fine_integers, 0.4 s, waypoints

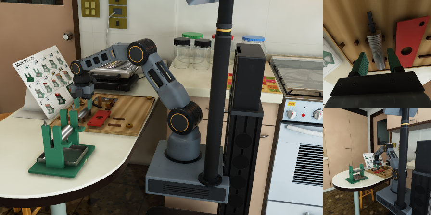R 557 -157 829, 0 0 -100, -100 -3 0, 50. Base. Camera -53 1248 1436, 15 -91 -38, -98 -18 2
55735,-15662,82923,22502,-21909,-43,5013,0,0,0

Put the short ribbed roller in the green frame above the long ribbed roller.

55697,-15300,79003,22405,-22003,-40,4985,-5,1,4
